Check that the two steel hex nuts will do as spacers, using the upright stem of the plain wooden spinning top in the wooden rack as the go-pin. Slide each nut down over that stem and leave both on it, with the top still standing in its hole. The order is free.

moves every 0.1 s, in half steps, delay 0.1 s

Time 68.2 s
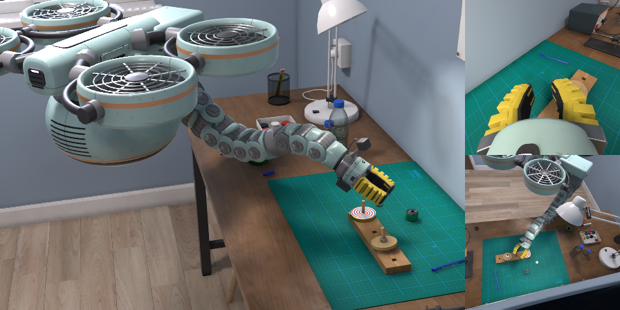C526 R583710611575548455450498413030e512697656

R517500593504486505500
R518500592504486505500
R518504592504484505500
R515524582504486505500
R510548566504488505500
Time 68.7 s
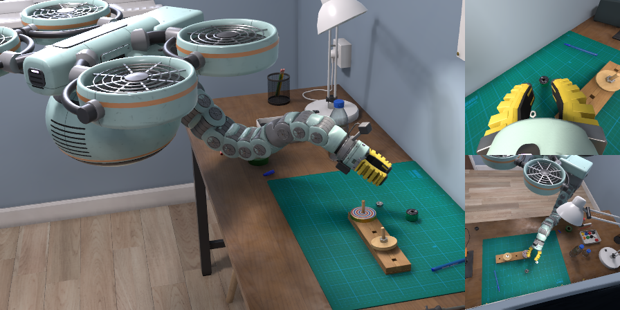C526 R587710634578552467461499408030e515701669

R506570542502490504500e491532531
R501582518e487536520
R499574504
R498556499
R500534497
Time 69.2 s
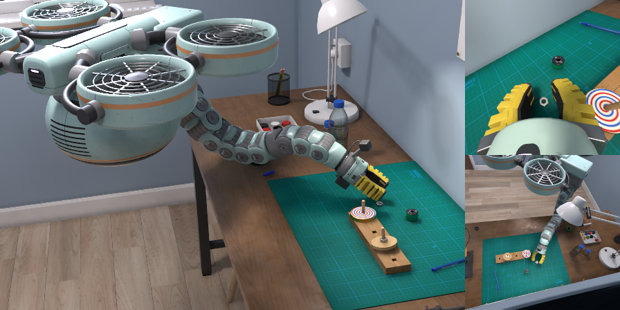C526 R587727641579554471466500406030e513708676

hold
hold
R500500500
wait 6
R502502501
R502504504
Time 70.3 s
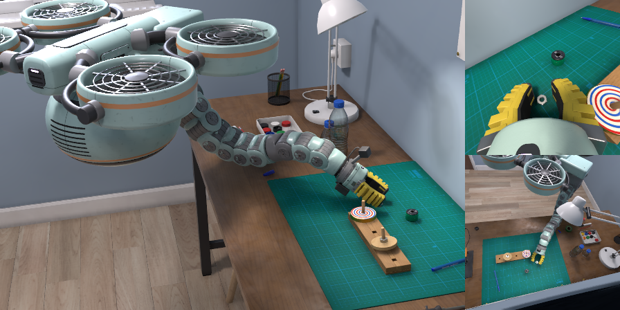C526 R587730641579554471466500406030e512710676

R504508505
R504510505
R502510504502500501500
R500512503
R499512502
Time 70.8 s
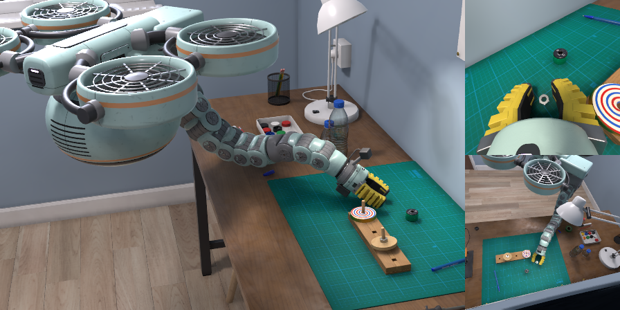C526 R588732642579554471466500406030e512711676

R499512502
R500512500
R500512500
R500512500
R500500500
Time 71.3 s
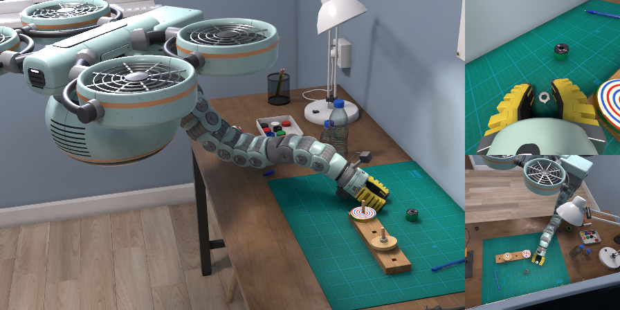C526 R588734642579554472466500406030e511712676

hold
hold
hold
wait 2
R500504500
R500506500500500500483
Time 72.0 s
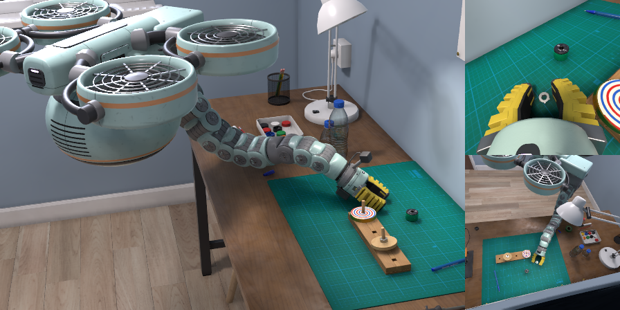C526 R588734642579555472466500406030e512712676

R500508500
hold
hold
hold
hold
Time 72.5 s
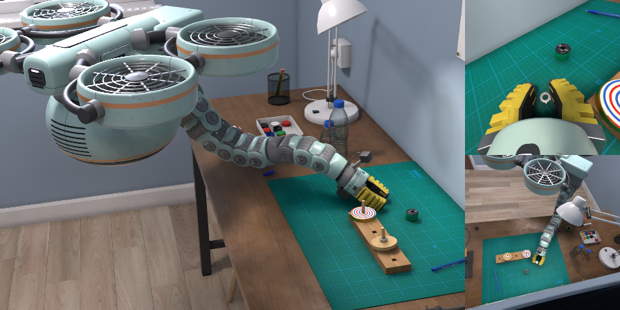C526 R588734643579554472466501406019e511712676

hold
R495508496499500502496
hold
hold
hold
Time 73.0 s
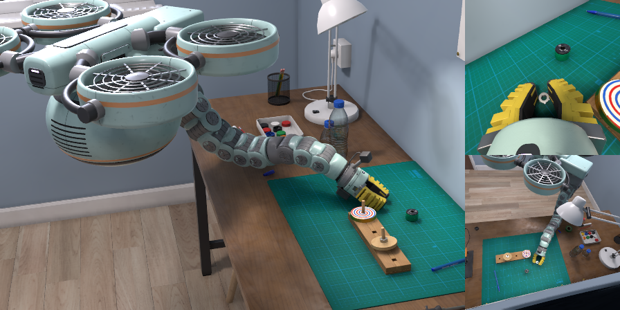C526 R588734643579554472466501406017e511712677

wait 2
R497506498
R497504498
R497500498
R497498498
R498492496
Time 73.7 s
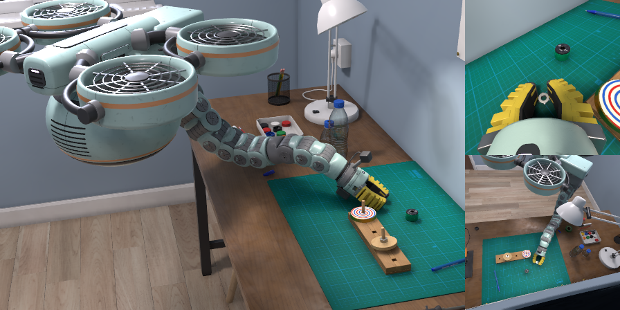C526 R588734642579555472466500406016e512712677

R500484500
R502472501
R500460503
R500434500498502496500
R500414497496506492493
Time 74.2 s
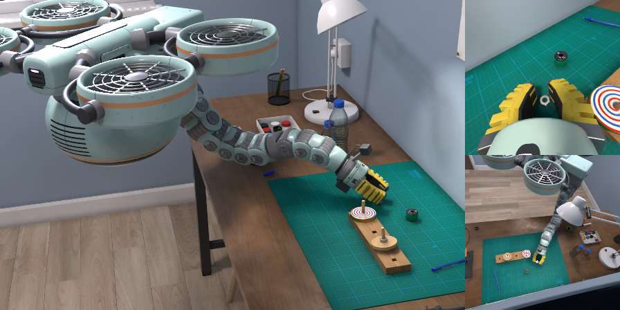C526 R588728642579555472466500406020e512710677

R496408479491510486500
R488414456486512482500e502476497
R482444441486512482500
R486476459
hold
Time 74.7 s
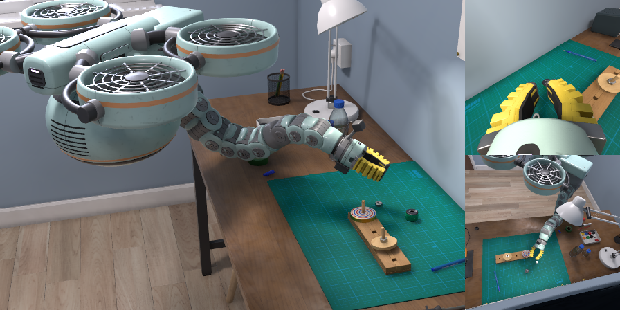C526 R585709634582541461458497409015e513704677

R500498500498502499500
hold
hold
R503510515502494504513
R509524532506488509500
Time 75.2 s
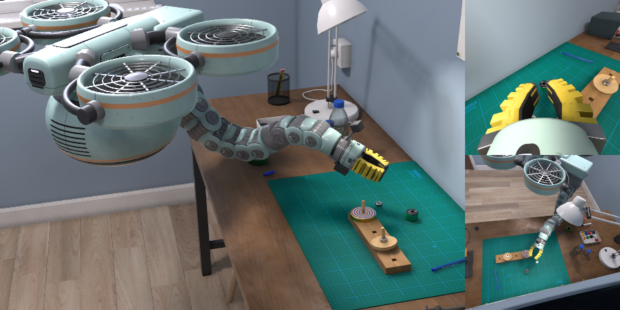C526 R585709633582541460457496410015e513705676

R511542541507482513500
R510556540509478514500
R505570526509478514500
R501574511507482513500
R500564500506490509500
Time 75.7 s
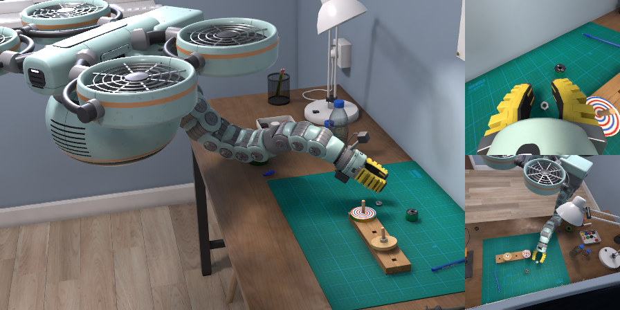C526 R587722642582552476473499404030e512707676

R500550500
R500524500501498498500
hold
R498502499500500500500
hold
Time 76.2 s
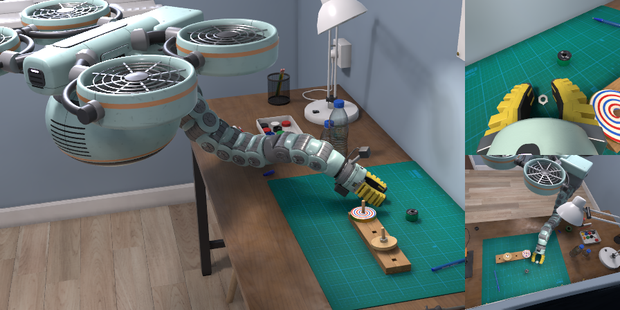C526 R587730642582554480476500403030e511710673

hold
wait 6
R500504500
R500506503500502500500
R499510504
R501510506500504500500
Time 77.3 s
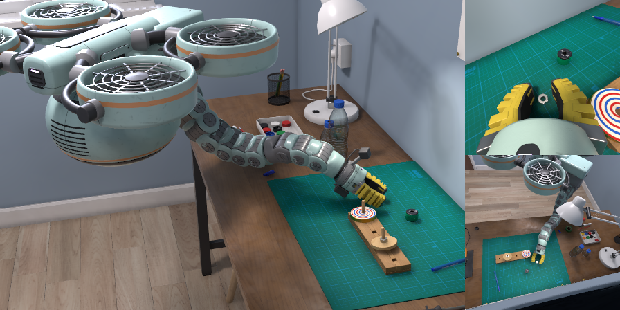C526 R587731642581554479475500403030e511710674

R500512503
R500510500
R500510500
R500510500
R500510500
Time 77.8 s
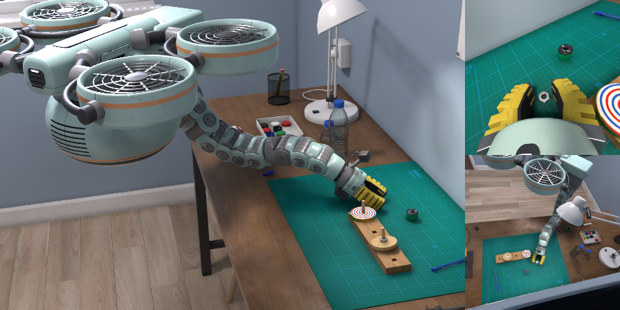C526 R587734643581554478474500403030e511711675

R498510499
R500500500
hold
hold
hold
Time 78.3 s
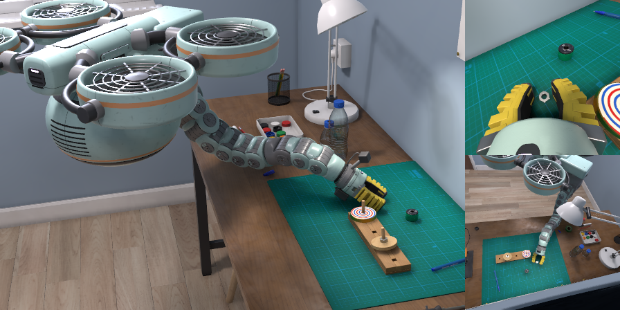C526 R587734643581554478474500403030e510711675

hold
hold
R498504499
R498506499500500500483
R498508499
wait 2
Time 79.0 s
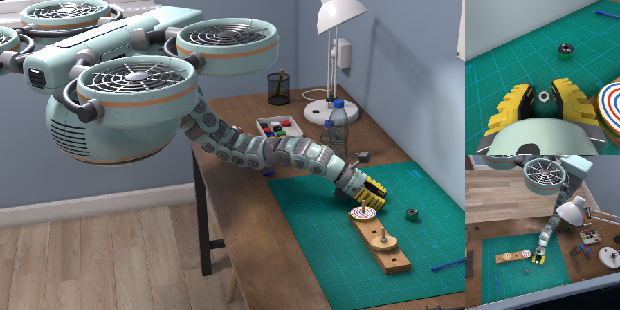C526 R587734643581554478474501403030e510712675

hold
hold
hold
hold
hold
